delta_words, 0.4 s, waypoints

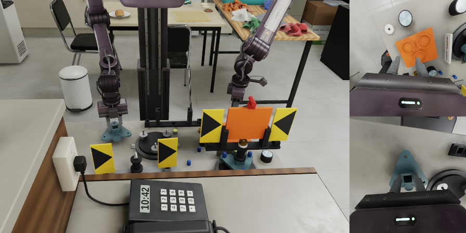R -225 707 902, 0 100 0, 96 0 27, 32. L 273 654 972, 0 100 0, -28 0 -96, 42. Base. Camera 764, 2 58 81, 100 -3 0

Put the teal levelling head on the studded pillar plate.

R right 28 up 27 near 7 ccw 32 close 32 L right 0 B500500500
